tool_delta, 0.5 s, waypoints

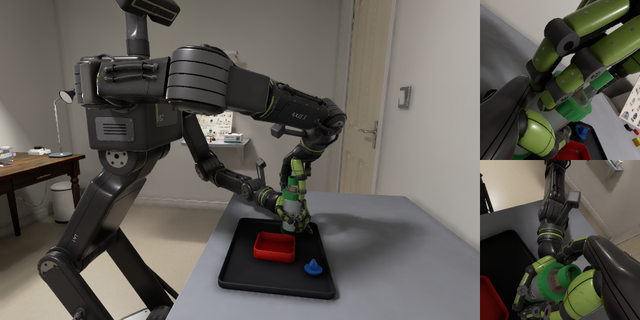R 140 224 670, -1 100 -1, -25 1 97, 69, tips 15 5 124, 24 89 126, 6 89 126, -10 41 63, -22 39 57. L 143 284 625, -3 15 -99, -100 0 3, 0, tips 14 -31 121, 20 -47 122, 4 -46 121, -12 -48 122, -28 -85 110. Base. Camera 345, 0 20 98, 100 0 0

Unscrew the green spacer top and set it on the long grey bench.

R498500500500500589499t500500500i500500500m500500500r500500503l501500503 L500500501500500500499t500493499i500511495m500500500r500500500l500498500 B500500500
